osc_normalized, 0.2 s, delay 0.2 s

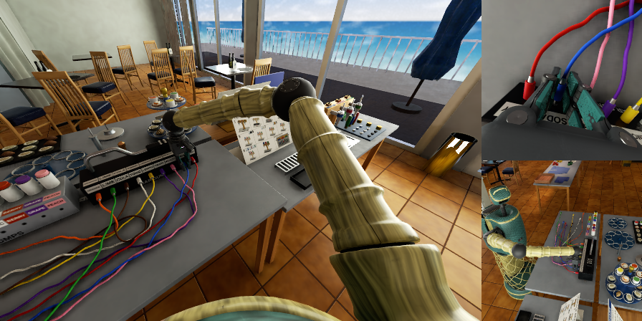R 839 100 876, -1 0 -100, -41 91 0, 16. Base. Camera 134 -20 1427, 76 -18 -62, -22 -97 0

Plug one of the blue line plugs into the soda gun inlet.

[0.025, 0.013, 0.001, 0.000, 0.000, 0.000, 1.00, 0.000, 0.000, 0.000]
